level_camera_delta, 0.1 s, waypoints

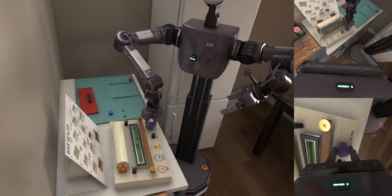R 77 868 981, 0 100 0, 89 0 46, 39. L 369 542 767, -59 74 33, 49 0 87, 110. Base. Camera 1830, 4 57 82, 100 -6 0

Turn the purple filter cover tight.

R500499499500600501494 L500500500
